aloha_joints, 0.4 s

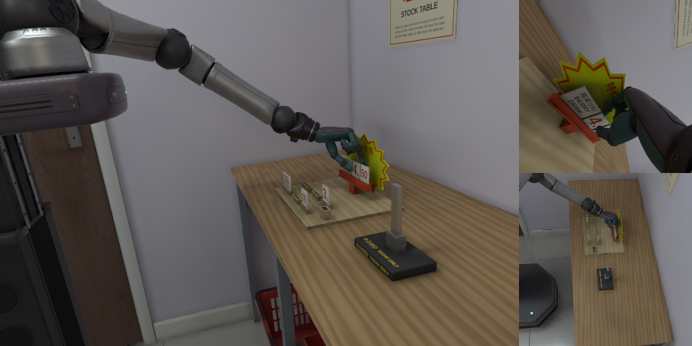R joints -55 99 -52 63 -45 19 102, 709 165 861, 32 -50 -81, 94 4 34, 13, tips 15 27 124, 15 66 126, 6 44 67, -10 40 59, -21 39 54. Torso joints 852. Camera 277 -696 1141, 17 94 -29, 97 -21 -10
[-0.958, 1.729, -0.905, 1.092, -0.786, 0.328, 1.777, 0.14, 0.015, 0.027, 0.124, 0.015, 0.066, 0.126, 0.006, 0.044, 0.067, -0.010, 0.040, 0.059, -0.021, 0.039, 0.054, 0.852]

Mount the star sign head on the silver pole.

[-0.965, 1.733, -0.914, 1.095, -0.786, 0.327, 1.786, 0.06, 0.014, 0.031, 0.125, 0.015, 0.062, 0.126, 0.006, 0.043, 0.072, -0.010, 0.040, 0.063, -0.020, 0.038, 0.058, 0.852]
